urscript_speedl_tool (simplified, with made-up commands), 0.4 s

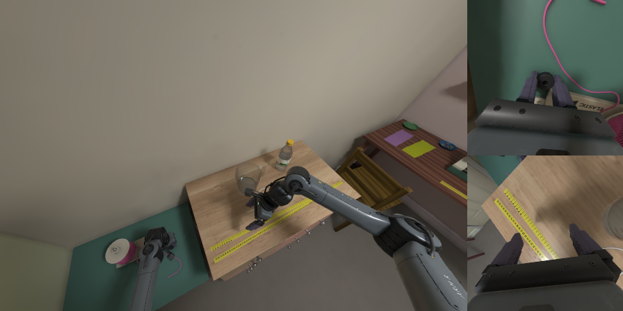R 70 688 237, -46 89 -7, 6 11 99, 94. L -341 963 170, 0 100 0, -86 -1 -51, 32. Base. Camera 978, 0 76 65, 100 0 0

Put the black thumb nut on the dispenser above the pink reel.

right: speedl(in_tool([0.000, 0.000, 0.000, 0.00, 0.00, 0.00]), a=5)
right: rq_move(0)
left: speedl(in_tool([0.000, 0.000, -0.058, 0.00, 0.00, -0.17]), a=5)
left: rq_move(175)
set_base([0.000, 0.000, 0.000])
